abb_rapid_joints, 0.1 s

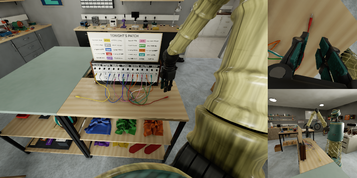R joints 165 25 -34 124 -28 -33 89, 462 -586 128, -4 -4 -100, -96 27 3, 28. Torso joints 625. Base. Head -37 40. Camera 118 -52 622, 61 -46 -65, -60 -80 0
MoveAbsJ [165.2,25.2,-34.3,123.7,-28.0,-32.9,89.4], vmax, fine, tool0;
g_MoveTo 27.9;
Set_torso [624.8];
Set_base [0.0,0.0,0.0];
Set_head [-37.0,40.4];

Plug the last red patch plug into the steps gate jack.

MoveAbsJ [166.4,27.2,-34.1,124.9,-32.0,-31.7,96.1], vmax, fine, tool0;
